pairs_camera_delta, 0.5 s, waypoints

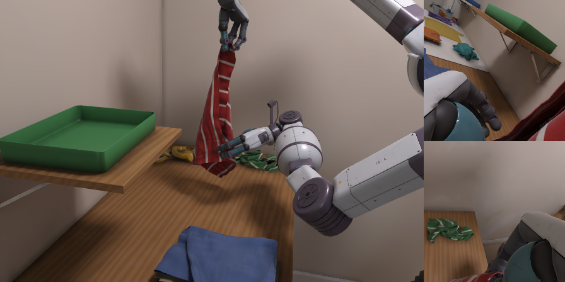R 55 -316 1231, -18 96 23, 79 0 62, 0, tips 21 48 154, 30 63 155, 6 61 154. L 45 24 1300, -84 29 46, 37 -30 88, 28, tips 22 -34 153, 30 -82 154, 6 -82 154. Base. Camera 669, 4 -94 -33

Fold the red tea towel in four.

R: position x=+0 y=+1 z=+0 rotation rx=+0.0 ry=+0.0 rz=-0.1 thumb thumb_x=+2 thumb_y=+18 thumb_z=-6 index index_x=-1 index_y=-12 index_z=-5 middle middle_x=+1 middle_y=-3 middle_z=-2 | L: position x=-13 y=+22 z=+5 rotation rx=+0.1 ry=+0.2 rz=-0.5 grip=+1 thumb thumb_x=+0 thumb_y=+0 thumb_z=+0 index index_x=+0 index_y=+0 index_z=+0 middle middle_x=+0 middle_y=+0 middle_z=+0 | base forward=+0 left=+0 turn_left=+0.0
